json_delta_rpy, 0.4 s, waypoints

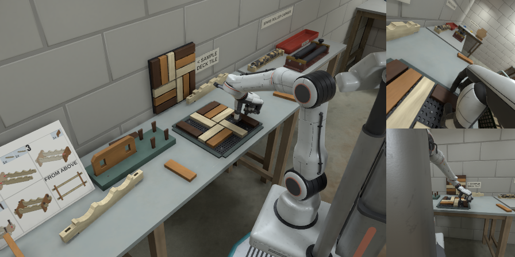R 429 -360 872, 3 -3 -100, -28 -96 2, 22, tips 24 34 156, 25 91 156, 9 63 89, -15 61 80, -32 60 72. Base. Camera 37 882 1787, 38 -70 -61, -88 -48 -1

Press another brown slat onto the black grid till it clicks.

{"arm": {"position": {"x": 0.2, "y": 0.0, "z": -0.9}, "rotation": {"roll": 0.0, "pitch": -0.1, "yaw": 0.0}, "grip": 0.04, "thumb": {"thumb_x": 0.0, "thumb_y": 7.1, "thumb_z": -2.1}, "index": {"index_x": 0.0, "index_y": -6.9, "index_z": -3.0}, "middle": {"middle_x": 0.0, "middle_y": 0.0, "middle_z": -0.1}, "ring": {"ring_x": -0.3, "ring_y": 0.3, "ring_z": -0.5}, "little": {"little_x": 0.6, "little_y": 0.0, "little_z": 0.1}}, "base": {"forward": 0.2, "left": 0.3, "turn_left": 0.0}}
